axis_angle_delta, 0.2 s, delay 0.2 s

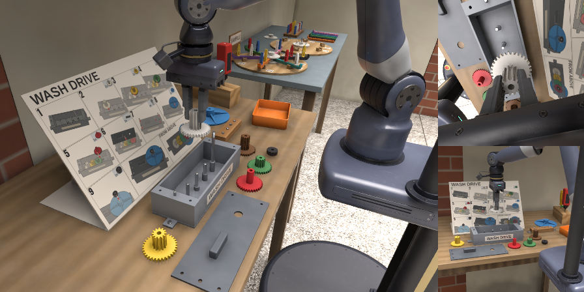R 445 294 194, 0 -1 -100, 100 0 0, 22. Base. Camera 154 855 493, 33 -79 -51, -91 -41 4

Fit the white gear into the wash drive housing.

position: -1.3 6.1 -5.8; rotation: 1.00 0.03 -0.01 0.5; gripper: 0.0
base: 0.0 0.0 0.0
